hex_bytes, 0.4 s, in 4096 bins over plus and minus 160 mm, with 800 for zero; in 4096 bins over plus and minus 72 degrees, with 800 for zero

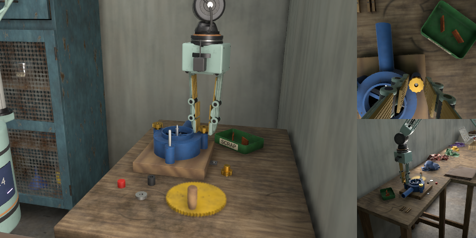R 79 303 912, 0 100 0, 91 0 -42, 36. Base. Camera 407, 0 30 95, 100 -1 0

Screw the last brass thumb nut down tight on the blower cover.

8008008007FD800410CAF800800800
